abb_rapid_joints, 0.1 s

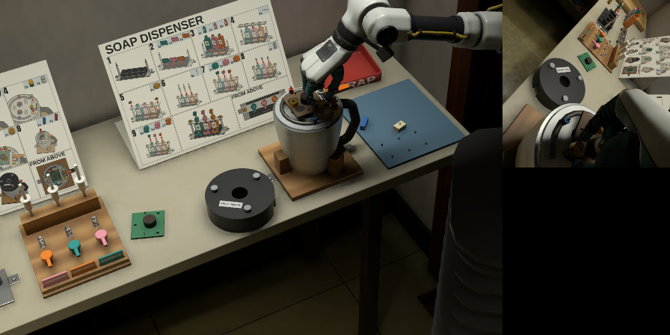R joints -4 51 124 53 -70 -12, 418 -336 1009, 7 -11 -99, 81 58 0, 11, tips 12 28 124, 16 64 125, 7 43 69, -10 41 61, -22 39 55. Torso joints 452. Base. Camera 206 1011 2150, 19 -69 -70, -98 -20 -7
MoveAbsJ [-3.8,50.9,123.6,53.3,-69.8,-11.6], vmax, fine, tool0;
g_MoveTo 11.0;
Set_thumb [11.6,27.7,124.0];
Set_index [15.8,63.9,124.6];
Set_middle [6.6,43.5,68.9];
Set_ring [-10.1,40.9,61.2];
Set_little [-21.6,39.3,55.1];
Set_torso [451.8];
Set_base [0.0,0.0,0.0];

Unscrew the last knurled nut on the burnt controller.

MoveAbsJ [-1.6,35.0,126.8,27.6,-82.1,0.7], vmax, fine, tool0;
g_MoveTo 11.3;
Set_thumb [12.8,27.7,124.0];
Set_index [16.1,63.5,124.5];
Set_middle [6.6,43.5,70.7];
Set_ring [-10.1,40.9,63.0];
Set_little [-21.6,39.3,56.9];
Set_base [-0.1,0.0,0.0];
